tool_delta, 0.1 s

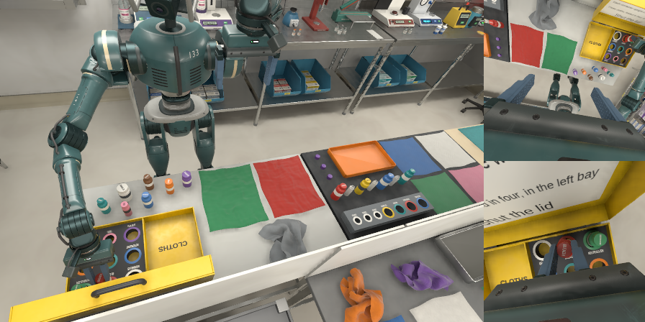R -314 835 191, 12 91 -40, -96 0 -29, 26. L 48 342 521, 0 100 0, -95 0 -30, 110. Base. Camera 961, 10 77 63, 99 -13 0

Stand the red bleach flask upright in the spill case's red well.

R497502506500500500495 L500500500 B500500500
